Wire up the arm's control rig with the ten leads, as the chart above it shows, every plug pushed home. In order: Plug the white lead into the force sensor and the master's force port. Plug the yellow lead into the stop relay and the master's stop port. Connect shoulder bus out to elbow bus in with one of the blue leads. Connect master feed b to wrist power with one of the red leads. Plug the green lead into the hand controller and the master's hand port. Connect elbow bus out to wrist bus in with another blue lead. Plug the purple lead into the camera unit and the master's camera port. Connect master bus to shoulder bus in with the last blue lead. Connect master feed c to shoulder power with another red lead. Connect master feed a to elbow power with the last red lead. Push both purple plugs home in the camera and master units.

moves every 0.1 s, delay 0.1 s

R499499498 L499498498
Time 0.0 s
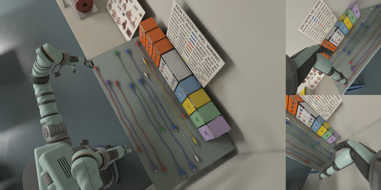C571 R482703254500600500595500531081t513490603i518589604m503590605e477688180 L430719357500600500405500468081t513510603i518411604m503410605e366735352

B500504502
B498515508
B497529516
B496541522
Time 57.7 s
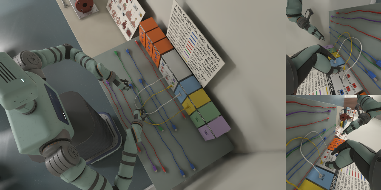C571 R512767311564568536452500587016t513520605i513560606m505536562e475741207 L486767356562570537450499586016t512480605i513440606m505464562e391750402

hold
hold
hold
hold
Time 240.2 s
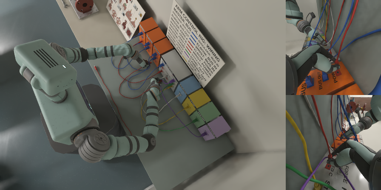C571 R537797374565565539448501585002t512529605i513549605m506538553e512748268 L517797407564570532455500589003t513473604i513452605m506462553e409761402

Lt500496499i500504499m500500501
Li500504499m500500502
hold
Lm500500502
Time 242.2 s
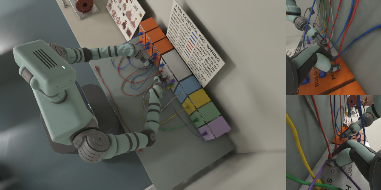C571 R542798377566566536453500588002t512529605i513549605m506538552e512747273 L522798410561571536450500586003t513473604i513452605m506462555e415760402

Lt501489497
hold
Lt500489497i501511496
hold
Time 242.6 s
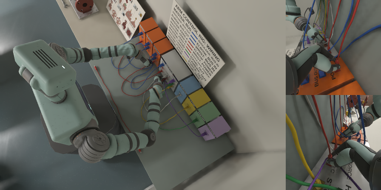C571 R542798377566566536453500588002t512529605i513549605m506538552e512747273 L523798410561571536450500586003t513473604i514452606m506462553e415760402

hold
hold
R502500501t502518493i503485494m500500501 L502498501t501482494i503517493
R504500502499500499500t503523490i504480491 L504498502500501501500t502477491i504522489
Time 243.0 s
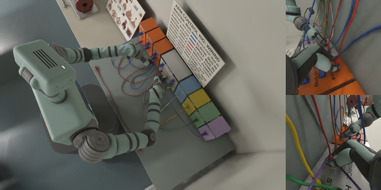C571 R542798377566566536453499588002t513529605i513549605m506538552e512747273 L523798410561571536450500586003t513473604i513453605m506462553e415760402

R505499502499499499500 L505499503501502501500
R506499502498499499500 L505499504i503523489
R507500503498499499500i504480491 L506499504501501501500i503522489
R508501503499499500500 L508499505501501501500
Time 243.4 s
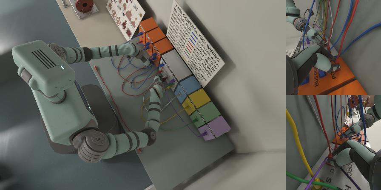C571 R543798378566566535451502587001t513530604i513549605m506538552e513745275 L523798411561571536451498587002t514472604i514453605m506462553e417759403

R509500503499499500500 L509499506501501501500
R510501504498499500500 L509500506501501501500
R511502504498499500500 L509500507501501501500
R512501505498499499500 L510500507501501501500
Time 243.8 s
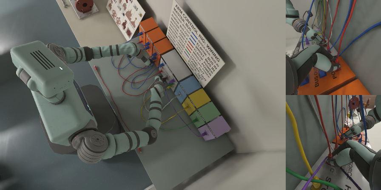C571 R543798378566566536449504586001t514530604i513549605m506538553e516742277 L524798411561571536453496588002t515472604i513453605m506462553e419758403

R512501504 L509501507
hold
hold
R507501502500501501500 L507500505
R502501501502503502500 L503500502498497499500
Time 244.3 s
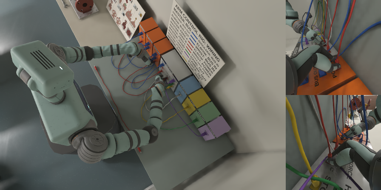C571 R544798378566566536449505586001t515530604i513549605m506538553e516741277 L525798412561571536454495589002t516472604i514453605m506462552e420758404

R498500500504505502500 L499499499495495498500
R497500499504504502500 L498499499
R497499498 L498499499
L498498499500499500500t502476490
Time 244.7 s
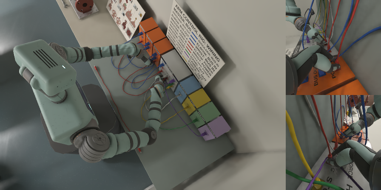C571 R544798378566566536453500588001t513530604i513549605m506538553e513746275 L524798411561571535450500587002t514472604i514453605m506462553e417759403

hold
Lt501483494i503517493m499500500
Lt501489497i502511496
hold
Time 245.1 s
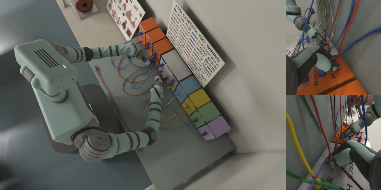C571 R544798378566566536453499588001t512530604i513549605m506538553e513746274 L524798411561571536449500586002t513472604i514453606m506462553e416759402

L499498499
hold
L498497499
hold
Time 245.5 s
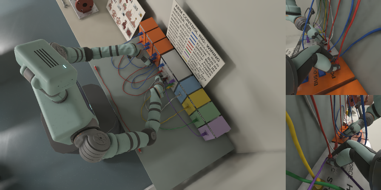C571 R544798378566566536453499588001t512530604i513549605m506538553e513746274 L524798411561571536449500586003t513473605i514453606m505462553e416759402

Lt501486496i502513495
Lt502484495i503515494
Lt502482494i503517493
Rt503520492i504482492 Lt502484495i502515494m500500501
Rt502508497i502492497m500500503 Lt501494497i499506497m500501504
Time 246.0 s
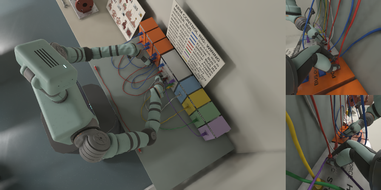C571 R544798378566566536453499588001t512530604i513549605m506538553e513746274 L524798411561571536449500586002t512472605i516453606m505462553e416759403

Rt501495500i500505500m500498506 Lt501504499i498493499m500501507
Rt501490500i500510500m500499505 L499498498t500508500i498489500m500500507
Rt501490500i499511500m499500504 Lt501509500i498488499m500500508
Rt500491500m499500504 Li498492500
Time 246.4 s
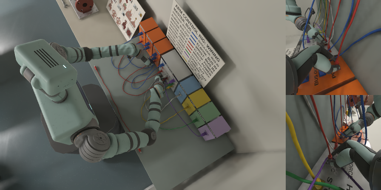C571 R543798378566566536453499588006t512526604i513553605m506536557e512746274 L524798411561571536449500586007t512475604i514448605m505463558e416759402

R500499500t500497500m499500504 Lt500502500i499497500
Rm500500505 Lm500500502
R495496497i500501501m500501505 L495495497
R486490492i500500501m500501505 L487489492
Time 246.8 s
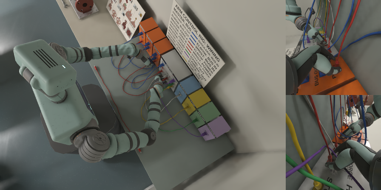C571 R543798378566566536453499588017t513519604i513560605m505536562e512746274 L524798411561571536449500586016t513481604i512441605m505464563e416759402

R478482487i500499500m500501503 L478481487e478505499
R472472483i500498500 L472472484e473505499
R470465481m500500499 L469466483m500500499e473502503
R471463482m500500498 L470464484e475499506
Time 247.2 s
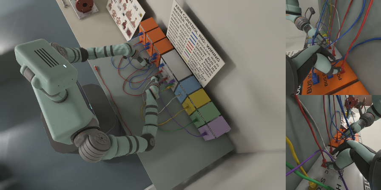C571 R533789372566566536453499588017t513519604i513560605m505537566e510751263 L514789405561571536449499586016t513481604i512440605m505464564e403761403

R474462482i500499500m500500497 L472463487m500500499e478497507
R477461482 L473462489499501500500m500500499e480494509
R480465482 L475465491e483493510
R483471485 L479471493
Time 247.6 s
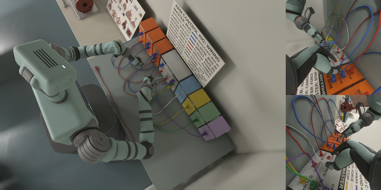C571 R523775365566566536453499588017t513519604i513559606m505537563e510751257 L503775400561571536449500586016t513481604i512441605m505464563e396760405

R489480490 L486481495
R495490496 L494491498
L499497499
hold
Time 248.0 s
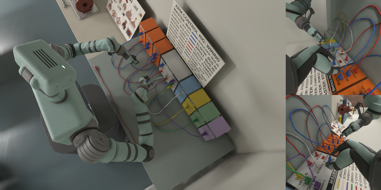C571 R518766361566566536453499588017t513519604i513559606m505537563e511750255 L496766398561571535450500586016t513481604i512441605m505464563e392758408

hold
hold
hold
hold
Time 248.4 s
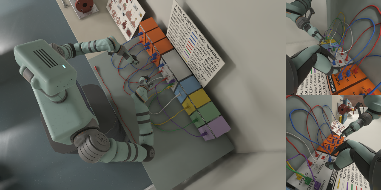C571 R518766361566566536453499588017t513519604i513559606m505537563e511750255 L497766398561571535450500586016t513481604i512441605m505464563e392758408

hold
R499499499
B493500500
B480500500
R496496497500500499500 B467500500
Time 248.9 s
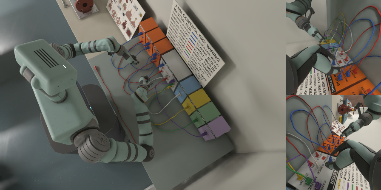C571 R516767360565567535453499588017t513519604i513559606m505537563e507750253 L495767397560572535450500586016t513481604i512441605m505464563e388758406

B456501500
B447501500
B441500500
B440500500
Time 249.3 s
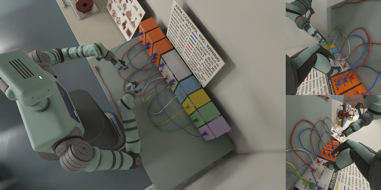C571 R498766350566566535453500588017t513519604i513559606m505537563e493751245 L476766387561571535450500586016t513481604i512441605m505464563e374758399

B442501500
B448501500
B456500500
R502500501 L502499501 B467500500
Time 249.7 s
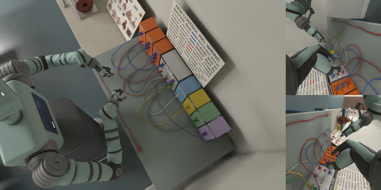C571 R476766338566566536453500588017t513519604i513559606m505537563e471750234 L455766376561571535450500586016t513481604i512441605m505464563e353758387

B481500500
hold
hold
hold
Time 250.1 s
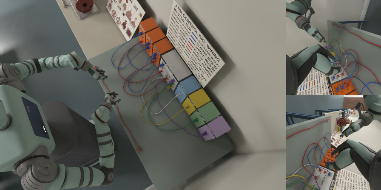C571 R471766335566566535453500588017t513519604i513559606m505537563e463750229 L449766372561571535450500586016t513481604i512441605m505464563e345758382

hold
hold
hold
hold
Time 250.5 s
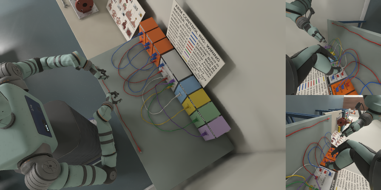C571 R471766335566566535453500588017t513519604i513559606m505537563e463750229 L449766372561571535450500586016t513481604i512441605m505464563e345758382

hold
hold
hold
R502500490500504500500 L496500502500496502500
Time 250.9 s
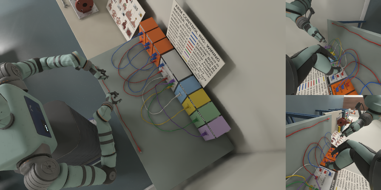C571 R471766335566566535453500588017t513519604i513559606m505537563e463750229 L450766373561571535450500586016t513481604i512441605m505464563e345758382

R505502481500509500500 L492502506500491504500
R509504473500513499500 L489503508501487505500
R512506467500515499500 L488505511501485507500
R514507465500517500500 L488506512500483508500
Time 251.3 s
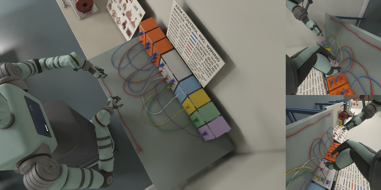C571 R475768326571566525466500594017t513519604i513559606m505537563e460753224 L446768376550575544438496578016t513481604i512441605m505464563e344758381

R514507465500518500500 L488507513500483508500e501506491
R514508465500518499500 L488507513500483507500
R514508465500517499500i500501500 L488506513501483507500t500501500
R514507465499517499500 L487506513501483508500
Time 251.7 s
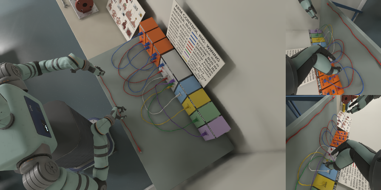C571 R481772310575566507492500600017t513519604i513559606m505537563e451758215 L440772383529579553421489560016t513481604i512441605m505464563e343761378

R514507465499518499500 L488506513500483508500
R514507465500518499500 L488506514501482507500
R514507466500518499500 L488507513501482506500i500499500
R513508469499518499500 L489508511502483504500
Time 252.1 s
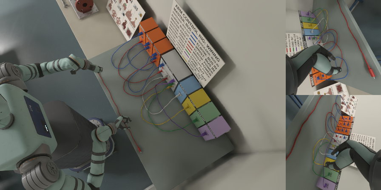C571 R488775294574566487518500598017t513519604i513560606m505537563e442760207 L434776389505581558409479537017t512481604i512441605m505464563e345762376

R511508472499517500500 L490508510504484501500
R510508475500517500500 L491508509506484498500
R509509478500518499500t500499500 L492508508507483496500
R509509478499518499500e487508507 L492508507507483495500
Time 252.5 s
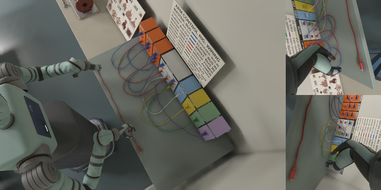C571 R494780281567565466545500589017t513519604i513560606m505537563e433764207 L429780394488577563403478508017t512481604i513440605m505464563e344766369

R509508478499517499500e490507507 L492508507508484495500
R510509479500517499500e489507509 L492509508508484495500
R510509479500518500500e489506511 L493509508508484495500
R509509479500518500500 L493509507507484495500
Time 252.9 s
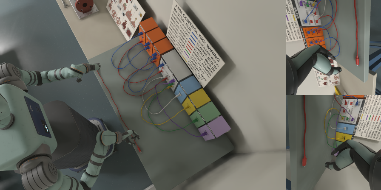C571 R498784272558565451565500576018t513518604i513560606m505537563e429767209 L426784398478571567402485484017t512481604i513440605m505464563e343768365

R509510480499517499500 L492510507507484495500
R507515485499515499500 L494515506507484495500
R504519491500514500500 L496519504507485495500
R502518496500511500500 L498518502506489496500
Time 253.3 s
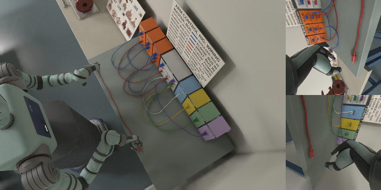C571 R501791264545564438581500558018t513518604i513560606m505537563e425769214 L423790401467567567409495460017t512481604i513440605m505464563e343770358

R501515499500507500500 L500516500504492498500
R500508501500504500500 L500509499
R499501500
hold
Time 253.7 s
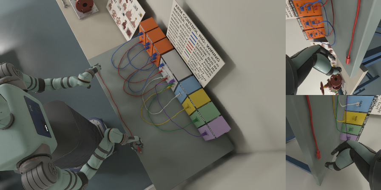C571 R501796263538564434587500550018t513518604i513560606m505537563e424770219 L423796401462564567413500451017t512481604i513440605m505464563e346771354

hold
R499504500t500502500i500499500 L499504500
R499510500t500504500i500495499m500499499 L499510500t501496499i501505499m500500499
R498513499t500502500i500497500 L499513500t500498500i500502500
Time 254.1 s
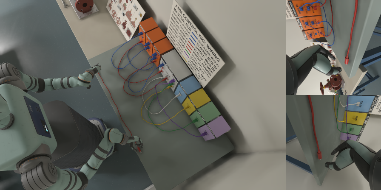C571 R501798263538564434587500550017t513519604i513560606m505537563e424770219 L422798401462564567413500451017t512481604i513440605m505464563e345771355

R498514499500499500500t500501500i500497500 L499515500i500502500
R499512499t500505499i500495499m500500499 L499513500t500495499i500504499m500500499
R499510499t500501500i500499500m500500501e503499497 L499510500t500501500i499500500m500500501
R499508500t500504499i500495499m500501500 L499507499t500497499i500504499m500499500
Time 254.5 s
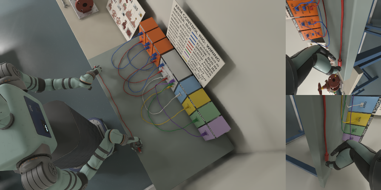C571 R501804263539564434586500551010t513522604i513555605m505536562e424770219 L422804401462564567413500451011t513478604i513444605m505464561e345771355

R499505500t500499501i500502501m500500501 L499505499t500501501i500499501m500500501
R499502500i500502500 Lt500499500i500502500
L499500500t501494499i501505499m500500498
Lt500500501i500499500m500499500
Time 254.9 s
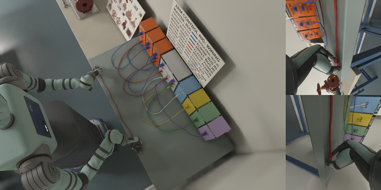C571 R501807263539564434586500551011t513522605i513556605m505536563e424770218 L422807401462564567413500451009t513477604i513445605m505464562e345771355

Rt500503500i500498500 Lt500499501i500501501m500500501
Rt500506500i500496500 Lt500498501i500502501
Rt500506500 Lt500496500m500500501
Rt500506500i500496500 Lt500495500i500506500
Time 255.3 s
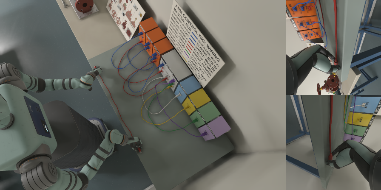C571 R501807263539564434586500551006t513526605i513553605m505536563e424770218 L422807401462564567413500451006t513474605i513447606m505464563e345771355

Rt500505500i500496500 Lt500495500i500506500
Rt500505500i500496500 Lt500495500i501507500
Rt500503499i500498499 Lt501498499i501504498
Rt501507497i501494498m500500498 Lt501494498i502508497m500500498
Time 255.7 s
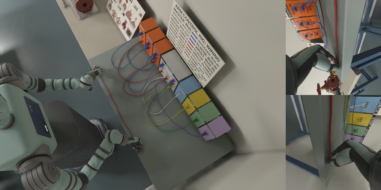C571 R501807263539564434586500551002t513529605i513551606m505536563e424770218 L422807401462564567413500451002t512471605i513449607m505463563e345771355

Rt501511495i502490496m500500497 Lt501490496i502512495m500500497
Rt501511496 Lt501489496
Ri502489497m500500497 Lt501489496i502512496m500500497
Rm500500497 Lt501492498i502508498m500500497
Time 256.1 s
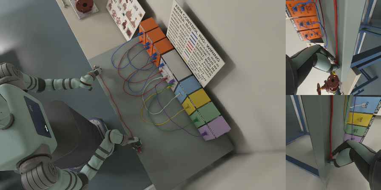C571 R501807263539564434586500551001t513530604i514551605m505536560e424770218 L422807401462564567413500451001t513471604i513450605m505463560e345771355

Ri501490497 Li502510497
Rm500500497 Lt501490497i502511496m500500497
Lt501489497i502512496
R500497500 L500497499m500500497
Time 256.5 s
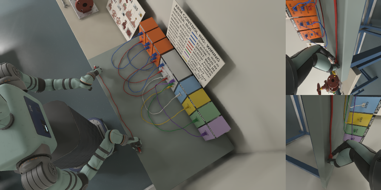C571 R501807263539564434586500551001t513530604i513551605m505537557e424770218 L422807401462564567413500451002t513471604i514450606m506463557e345771355

R500488500m500500498 L500489499500501500500t501489496
R499477500500499500500 L500478499t501491497i501510497m500500498e498499503
R498467501500497499500 L500467498500503500500t501494498i500506498m500499498
R498460502500495499500m500501498 L501459496500505500500t501495499m500499500
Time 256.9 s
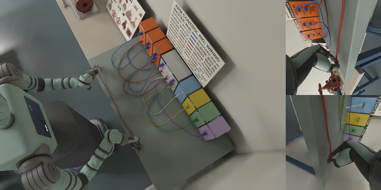C571 R501800263539564434586500552001t513530604i513551605m505537555e424770218 L423800401463564567412500452002t513471604i514450606m506463554e345771355

R497459503500493500500e504498493 L501459495500507500500m500500501
R496463504500490500500 L501463494500510500500t501493498i501507498
R496468505500488500500 L501468494501512500500t501491497i501508497
R495472505500487500500 L500472493501513500500t501490497i501509497m500500499
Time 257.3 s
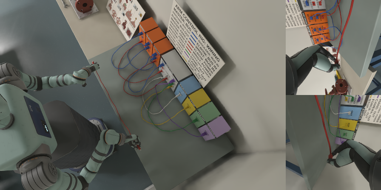C571 R500782266549565442576500565001t513530604i513551605m505538553e426769214 L424782398475564572406500467002t513471605i514450606m506463555e342770358

R495478504499488499500 L500477494500512500500t501489497i501510497e491494515
R497483503499491499500 L500483496500509500500t501489496i502511496
R498490501500495500500 L500490498500505500500t501490497i502510497m500500499
L500496499t500494498i501507498
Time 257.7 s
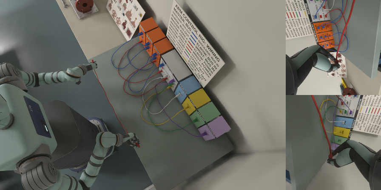C571 R499775268557564449567500575001t513530604i513551605m505538553e428767210 L424775397485564575402500480002t513471604i514450606m506463554e339768363

Lt500495498i500505498m500500501
R500499500 Lm500500502
hold
hold
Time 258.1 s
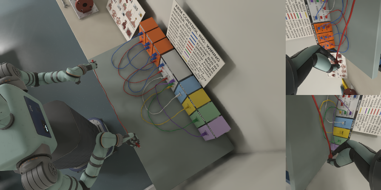C571 R499775268557564449567500575001t513530604i513551605m505538553e428767210 L425775397485564575402500480002t513471604i513450605m506463555e339768363

L499499500
hold
L500499500
hold
hold
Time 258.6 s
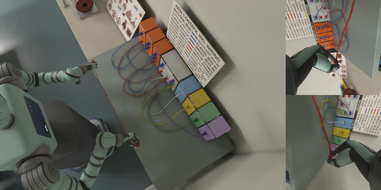C571 R499775268557564449567500575001t513530604i513551605m505538553e428767210 L425775397485564575402500480002t513471604i513450605m506463555e339768363

hold
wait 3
B502501500
B511504500
B524510500
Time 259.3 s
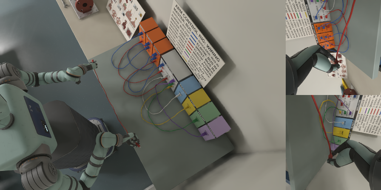C571 R499775268557564449567500575001t513530604i513551605m505538553e428767210 L425775397485564575402500480002t513471604i513450605m506463555e339768363

B536515501
B546518501
Ri502489496 B553520501
L501500502 B555522501
